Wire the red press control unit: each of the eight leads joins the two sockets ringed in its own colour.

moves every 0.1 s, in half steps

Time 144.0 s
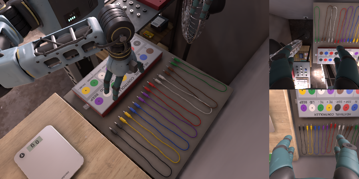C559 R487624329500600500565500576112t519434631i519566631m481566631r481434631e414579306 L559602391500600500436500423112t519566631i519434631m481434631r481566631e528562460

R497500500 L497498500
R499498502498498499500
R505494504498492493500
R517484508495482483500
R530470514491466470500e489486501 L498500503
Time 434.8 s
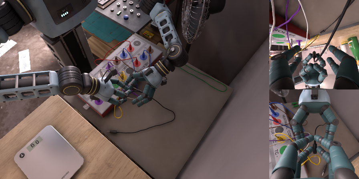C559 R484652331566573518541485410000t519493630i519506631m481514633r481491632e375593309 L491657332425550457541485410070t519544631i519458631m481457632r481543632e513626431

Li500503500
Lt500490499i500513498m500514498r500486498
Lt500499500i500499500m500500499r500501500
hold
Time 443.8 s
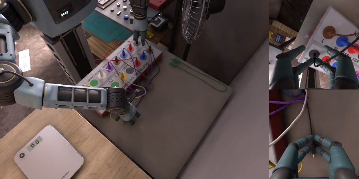C559 R487683322513598515575500434000t519494631i519508631m481511631r481482631e409599312 L501669419500600498482498402044t519530631i519470631m481493625r481510627e524610493

Rt500505500i500495500m500496500r500500501
Rt500506500i500494500m500501500r500499500
Ri500493499r500499500
Rt500504498i500495497m500498499r500503499
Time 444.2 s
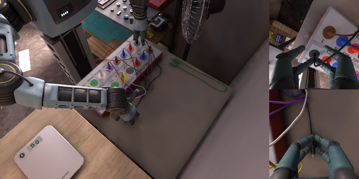C559 R487683322513598515575500434000t519496633i519508633m481510630r481482631e409599312 L501669419500600498482498402044t519530631i519470631m481493626r481510627e524610493

R494500501t500508496i500488495m500492498r500509498
R498490499t500511494i500483491m500486495r500515496
R515476497t500513493i500479489m500484493r500517494
R535458495502500497500m500484493
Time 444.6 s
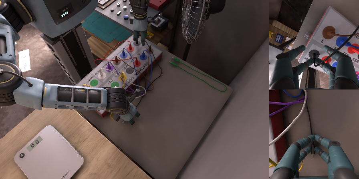C559 R487682321513598516575500434000t519497632i519507632m481508630r481485631e409598312 L501669419500600498482498402044t519530631i519470631m481493626r481509627e524610493

R558434495507500488500
R569412497514502476500
R566398504526502454500
R552392511536504439500e441510478
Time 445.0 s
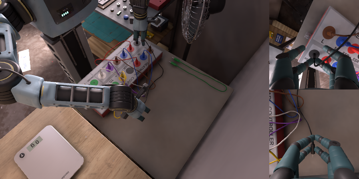C559 R500667321529592525574495433000t519497632i519507632m481507631r481485631e411597312 L501669419500600498482498402044t519530631i519470631m481493626r481509627e524610493

R536402513537504435500e426516477 L497498500
R524420512533504442500t500506497i500489495m500494497r500507498
R514450508523504462500t500504498i500492497m500496499r500504499
R505474507512502479500t500504498i500493497
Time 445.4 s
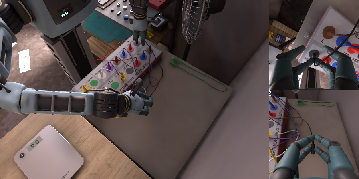C559 R505655323554575539570486430000t519496632i519508633m481508631r481484631e400599309 L501669419500600498482498402044t519530631i519470631m481492626r481509627e524610493

Ri500493496m500496498
Rt500504497
hold
Ri500493497m500495498
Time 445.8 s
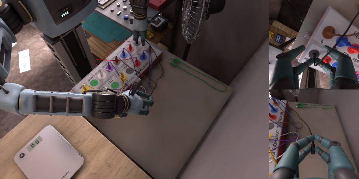C559 R505654323556573539569485430000t519496631i519508632m481509631r481484631e398600309 L501669419500600498482498402044t519530631i519470631m481492626r481509627e524610493

Rt500503498i500494497
hold
hold
hold
